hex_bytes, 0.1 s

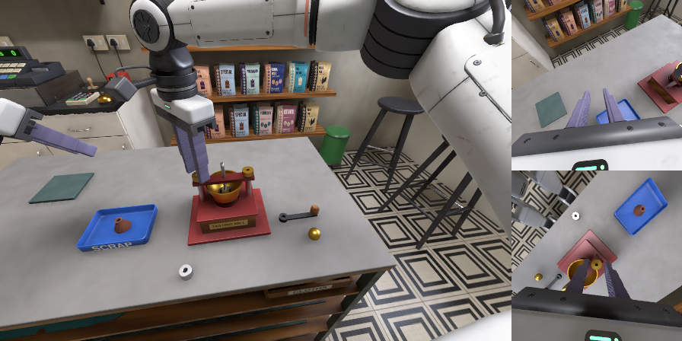R -129 273 338, 0 100 0, -72 0 69, 38. L -384 235 369, 15 79 60, 97 0 -25, 32. Base. Camera 434, 0 63 78, 100 0 0

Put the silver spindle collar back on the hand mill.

8657B47C17FF8007ECB44800800800800800800C01800800800
